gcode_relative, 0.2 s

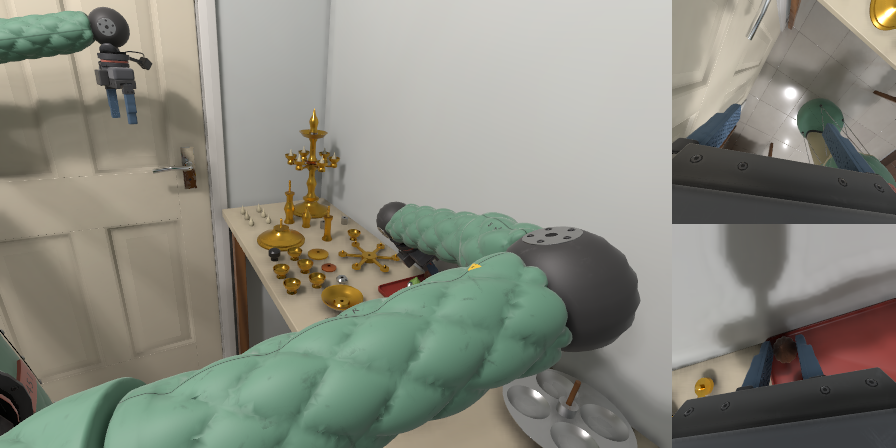R 955 -176 39, 59 -27 -77, -41 -91 0, 31. L 512 558 358, 0 0 -100, 0 -100 0, 110. Base. Camera 161 -530 521, 69 60 -40, 68 -73 6

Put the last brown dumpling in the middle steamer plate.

T1 G91 G1 X-12.2 Y-1.6 Z27.7 A0.0 B0.0 C0.0 S31.0
T2 G91 G1 X-0.4 Y0.4 Z0.0
